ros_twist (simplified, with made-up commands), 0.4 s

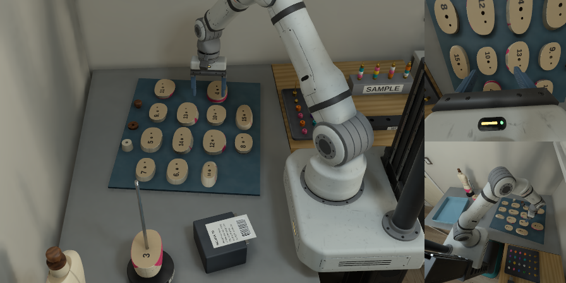R 370 -436 106, 1 14 -99, 100 -10 0, 84. Base. Camera 404 871 1153, -2 -72 -70, -100 4 0

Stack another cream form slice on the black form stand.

twist: {linear: {x: -0.066, y: -0.224, z: -0.066}, angular: {x: -0.24, y: 0.02, z: -0.01}}
gripper: {position: 0.084}
cmd_vel: {linear: {x: 0.000, y: 0.000}, angular: {z: 0.000}}
